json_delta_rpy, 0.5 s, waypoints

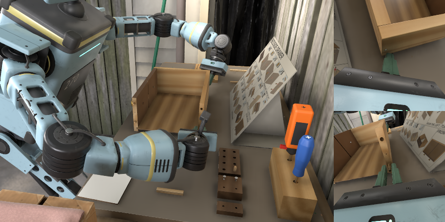R 578 -120 67, 1 97 -25, 100 0 0, 14. L 575 244 68, -29 -53 -80, -88 48 0, 0. Base. Camera 617 -917 551, -16 87 -46, 98 18 0

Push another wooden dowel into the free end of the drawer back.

{"right": {"position": {"x": -0.1, "y": -10.9, "z": 0.0}, "rotation": {"roll": 0.0, "pitch": 0.0, "yaw": -0.1}}, "left": {"position": {"x": 0.1, "y": -0.1, "z": -0.1}}, "base": {"forward": 0.0, "left": -0.1, "turn_left": 0.0}}
